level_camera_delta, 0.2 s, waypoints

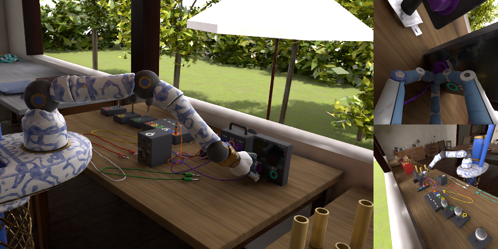R 284 581 1271, 64 51 57, 77 -46 -44, 2, tips 0 -12 132, 5 1 129, -8 4 131. Base. Camera 1376, 1 31 95, 100 -5 0

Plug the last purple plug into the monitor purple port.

R508503505500500500498t500510496i493498497m510495494 B500500500
